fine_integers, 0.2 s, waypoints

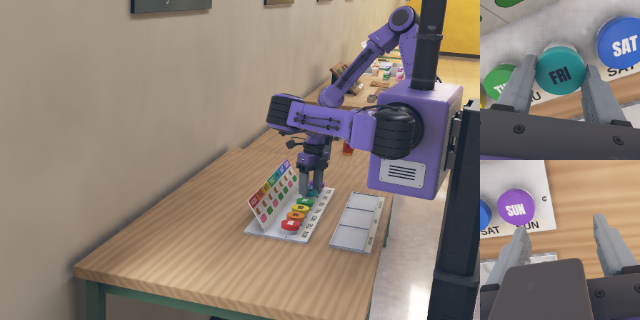R 385 -345 94, 0 0 -100, 17 -98 0, 70. L 367 -148 41, 0 0 -100, -43 -90 0, 50. Base. Camera -182 1675 660, 38 -88 -27, -91 -42 6
38540,-34498,9400,-31252,-2738,55,7032,36699,-14775,4149,30621,-6902,-53,5016,0,0,0

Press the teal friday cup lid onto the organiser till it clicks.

38537,-34459,9424,-31255,-2740,54,7032,36716,-14788,2950,30616,-6905,-27,3740,0,0,-2
